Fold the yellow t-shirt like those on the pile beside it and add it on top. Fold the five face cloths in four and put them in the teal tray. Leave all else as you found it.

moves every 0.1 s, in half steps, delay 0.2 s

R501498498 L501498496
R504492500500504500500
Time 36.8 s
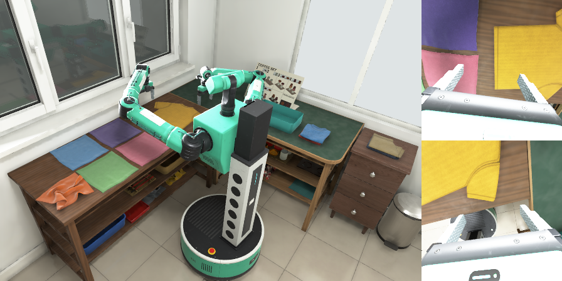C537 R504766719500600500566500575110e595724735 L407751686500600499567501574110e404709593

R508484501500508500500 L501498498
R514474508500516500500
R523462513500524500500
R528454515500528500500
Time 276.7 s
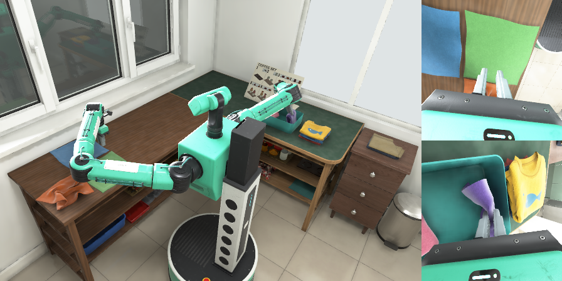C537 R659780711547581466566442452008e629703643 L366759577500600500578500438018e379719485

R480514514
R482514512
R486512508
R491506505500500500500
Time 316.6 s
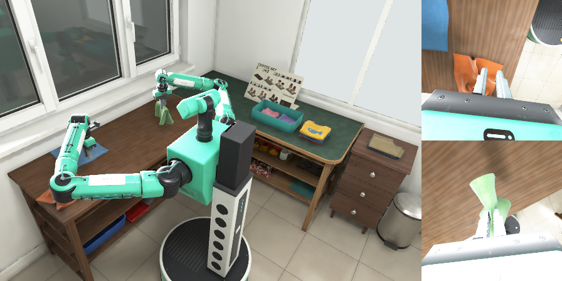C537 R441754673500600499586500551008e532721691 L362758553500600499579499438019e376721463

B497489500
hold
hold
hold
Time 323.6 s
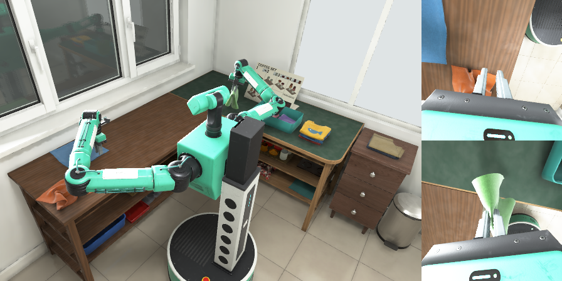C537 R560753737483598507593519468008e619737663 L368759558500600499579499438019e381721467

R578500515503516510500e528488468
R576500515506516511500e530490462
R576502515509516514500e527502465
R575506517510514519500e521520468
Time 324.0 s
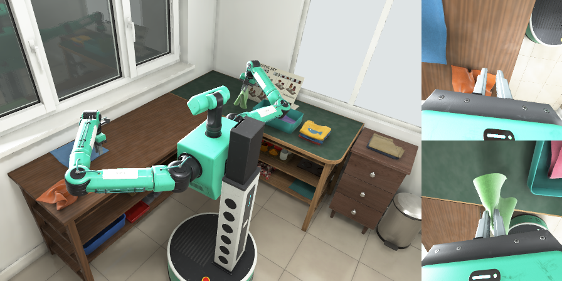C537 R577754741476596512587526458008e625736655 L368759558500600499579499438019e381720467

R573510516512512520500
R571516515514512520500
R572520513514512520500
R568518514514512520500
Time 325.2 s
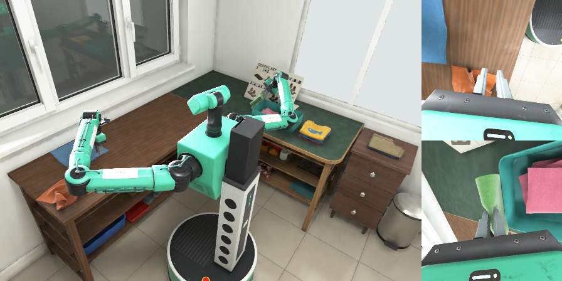C537 R608761748455582534567557451008e633747641 L368759558500600499579499438019e381720467

hold
hold
R501498498
hold
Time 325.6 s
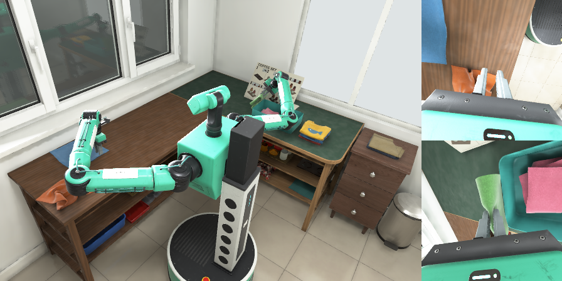C537 R608761748454582534566557452008e633747641 L368759558500600499579499438019e381720467

R501498496
R505498493
R511502489e502510494
R517508483e504514489
R521512478501500503500
R524514477
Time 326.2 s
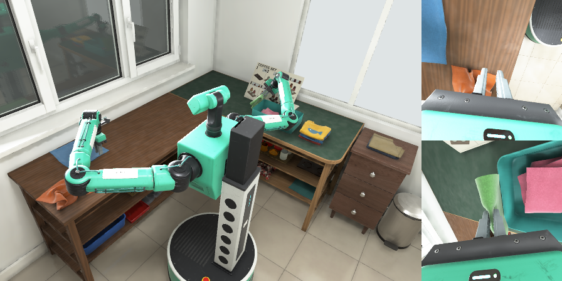C537 R610762747454582534566557452008e633749640 L368759558500600499579499438019e381721467

R524514477
R522516476
R521518478
R523520481
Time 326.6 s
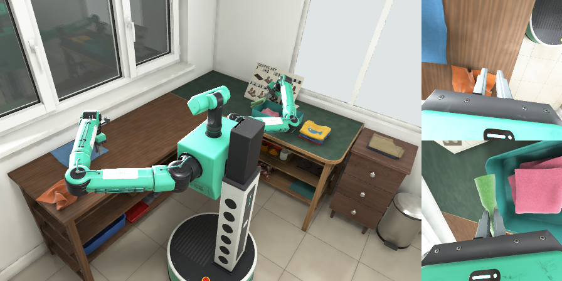C537 R615766742453582534566558452008e635751634 L368759558500600499579499438019e381721467

R522522483
R522524483
R522524483e501520487
R521522485
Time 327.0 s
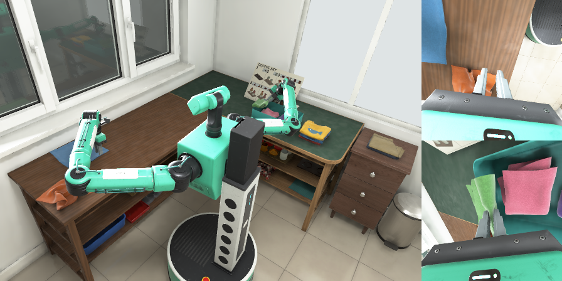C537 R620772738453582534566558452008e636753630 L368759558500600499579499438019e381721467

R519524484
R517524485
R514520486
R511514489
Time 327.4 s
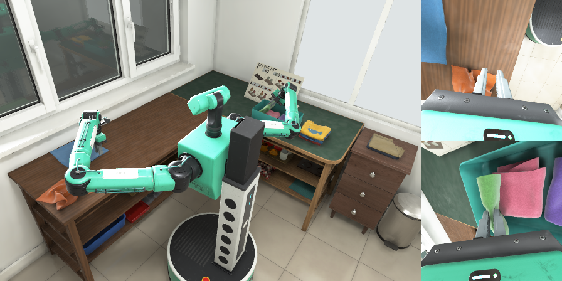C537 R624778735453582534566558452008e637756627 L368759558500600499579499438019e381721467

R507508494
R503502497
hold
hold
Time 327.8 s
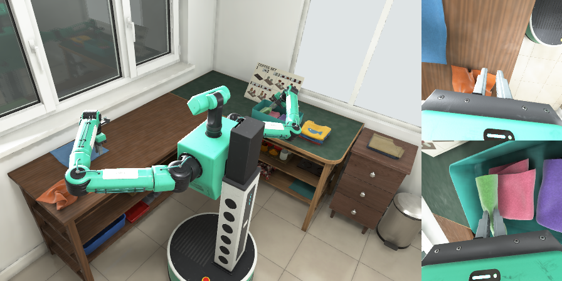C537 R626780734453582534566558452008e637757626 L368759558500600499579499438019e381721467

hold
hold
R500498496
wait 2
R503500497
R509504495
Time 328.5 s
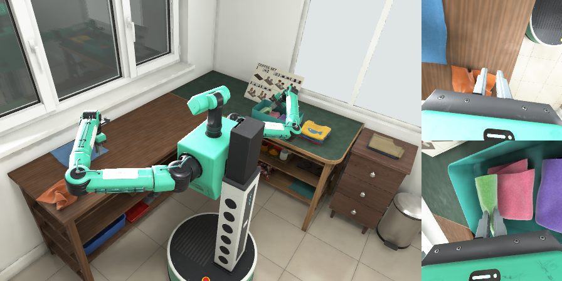C537 R626780734453582534566558452008e637757626 L368759558500600499579499438019e381721467

R514510492
R517516489
R517520489
R517522489
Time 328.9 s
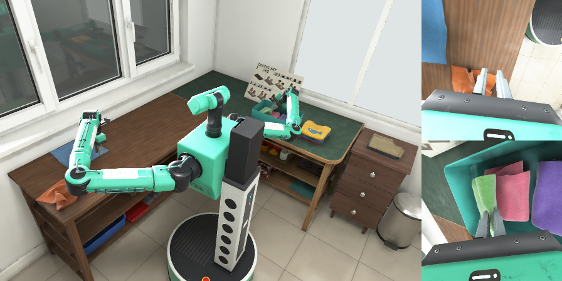C537 R628783733453582534566558452008e637758625 L368759558500600499579499438019e381721467

R514524491
R514524491
R512522492
R509522493e496516499
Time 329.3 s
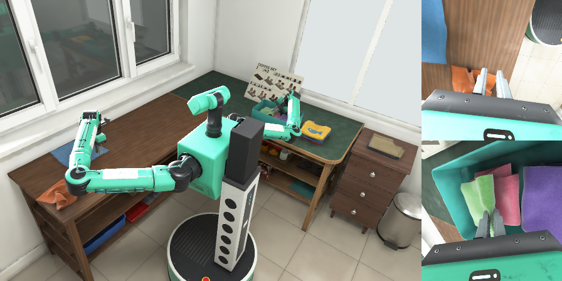C537 R632789731453582534566558452008e637760623 L368759558500600499579499438019e381721467

R507516494
R506510496
R503504497
hold
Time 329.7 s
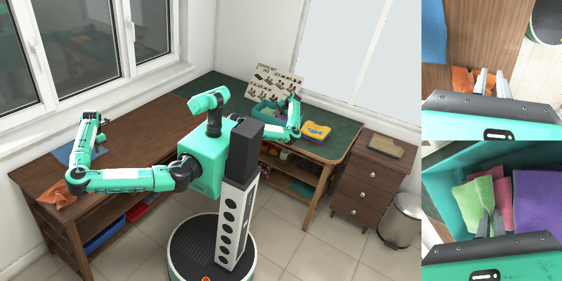C537 R633793731453581534566558452008e636762622 L368759558500600499579499438019e381721467

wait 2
R503498497500500500509
R503498497498500499510
R503498497498500499505
R501498496500500500504
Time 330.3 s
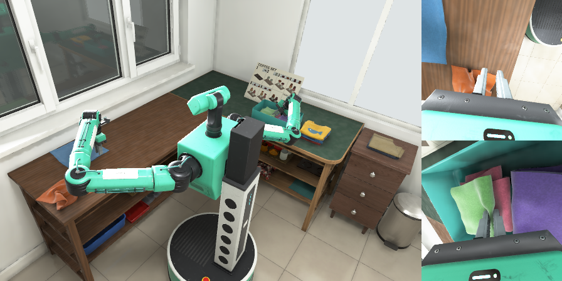C537 R633793730453582534566558452018e636762622 L368759558500600499579499438019e381721467

R503498497
R507496494499500497503
R524488482495500491500
R540478470489500485500
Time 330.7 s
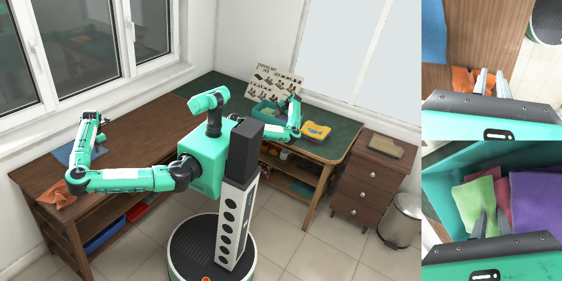C537 R634793730453582533566557452024e637762622 L368759558500600499579499438019e381721467

R532468474486500480500
R515462484485500479500e508456507
R506456490485500479500
R504454491485500479500
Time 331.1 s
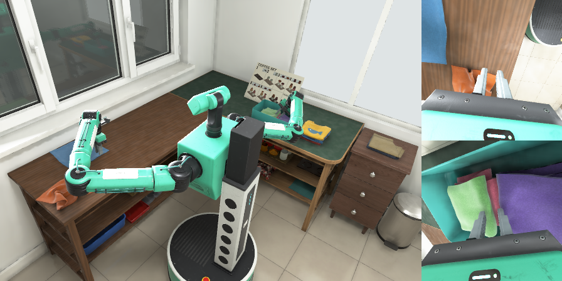C537 R640788725464590526572545447024e639753622 L368759558500600499579499438019e381721467

R502452490485500479500
R498452488486500482503
R494450489488500482500
R488452487489500483500e499466513
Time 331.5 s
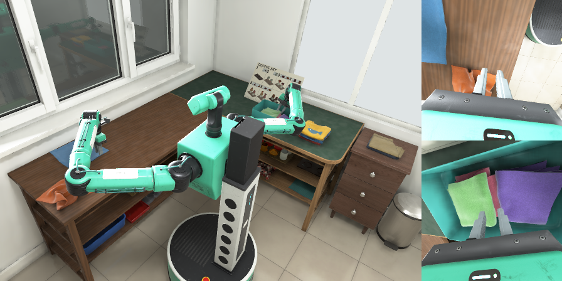C537 R640779724479596515578526443024e640741624 L368759558500600499579499438019e381721467

R479452488489500485500
R475450488489500485500
R473452487491500486500e497448507
R473456487492500488500e497436503
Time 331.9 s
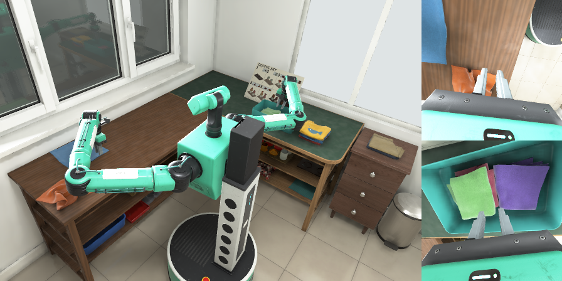C537 R637769722491599507580511441027e640733627 L368759558500600499579499438019e381721467

R478464489493500491503e495448507
R484476492494500493500e495464507
R493490495e497480503
hold
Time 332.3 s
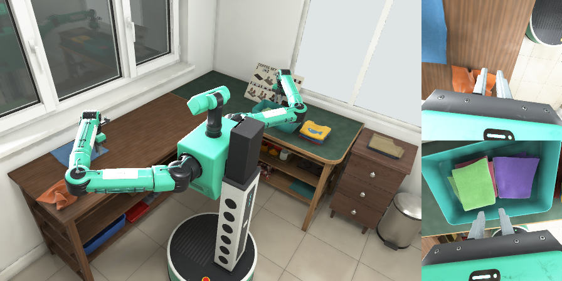C537 R631760720500600500581500441030e639722628 L368759558500600499579499438019e381720467

hold
hold
hold
hold
R483496500 L500500500500500500503
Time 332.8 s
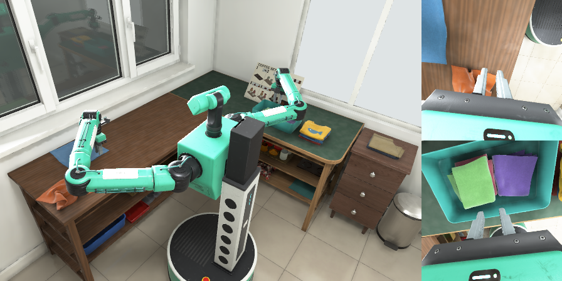C537 R631760719500600499581499441030e639721628 L368759558500600499579499438019e381721467

R465494501 L500502504
R440492504 L501504509
R422490508501500503500 L500506511502500501500
R410490510e487474523 L499506513
